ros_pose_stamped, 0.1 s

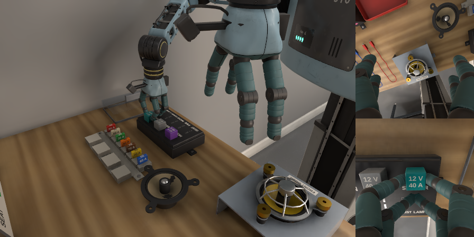R 436 -268 904, 2 -1 -100, 41 -91 2, 20, tips 18 -17 129, 19 20 130, -19 4 130, -19 -4 130. L 376 166 1155, 0 0 -100, 0 -100 0, 112, tips 19 66 131, 19 -66 131, -19 -66 131, -19 66 131. Base. Camera 536 451 1328, -21 -83 -52, -97 24 1
right_pose: {position: {x: 0.4359, y: -0.2678, z: 0.9040}, orientation: {x: 0.978, y: 0.209, z: 0.010, w: 0.010}}
right_gripper: {position: 0.0203}
right_thumb: {thumb_x: 0.0181, thumb_y: -0.0168, thumb_z: 0.1291}
right_index: {index_x: 0.0186, index_y: 0.0197, index_z: 0.1303}
right_middle: {middle_x: -0.0186, middle_y: 0.0043, middle_z: 0.1298}
right_ring: {ring_x: -0.0186, ring_y: -0.0044, ring_z: 0.1299}
left_pose: {position: {x: 0.3764, y: 0.1656, z: 1.1555}, orientation: {x: 1.000, y: 0.000, z: -0.001, w: 0.000}}
left_gripper: {position: 0.1117}
left_thumb: {thumb_x: 0.0186, thumb_y: 0.0661, thumb_z: 0.1310}
left_index: {index_x: 0.0186, index_y: -0.0661, index_z: 0.1311}
left_middle: {middle_x: -0.0186, middle_y: -0.0661, middle_z: 0.1311}
left_ring: {ring_x: -0.0186, ring_y: 0.0661, ring_z: 0.1310}
base: {forward: 0.0000, left: 0.0000, turn_left: 0.000}

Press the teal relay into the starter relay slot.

right_pose: {position: {x: 0.4364, y: -0.2685, z: 0.9062}, orientation: {x: 0.978, y: 0.211, z: 0.004, w: 0.008}}
right_gripper: {position: 0.0057}
right_thumb: {thumb_x: 0.0183, thumb_y: 0.0172, thumb_z: 0.1083}
right_index: {index_x: 0.0186, index_y: -0.0304, index_z: 0.0896}
right_middle: {middle_x: -0.0186, middle_y: -0.0387, middle_z: 0.0848}
right_ring: {ring_x: -0.0186, ring_y: 0.0385, ring_z: 0.0838}
left_pose: {position: {x: 0.3777, y: 0.1650, z: 1.1558}, orientation: {x: 1.000, y: 0.000, z: -0.001, w: 0.000}}
base: {forward: -0.0001, left: -0.0002, turn_left: 0.000}
